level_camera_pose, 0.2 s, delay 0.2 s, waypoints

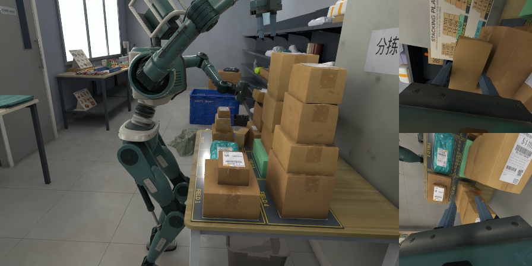R 256 -29 1050, 18 98 3, 89 -18 42, 44. L 346 290 1496, 98 17 -1, -17 98 1, 60. Base. Camera 1307, 1 34 94, 100 -3 0
R564493513518598503589482542044 L587572624598517499483598501060 B500500500

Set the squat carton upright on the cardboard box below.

R564493513518598504589483543044 L586575624598517499483598500050
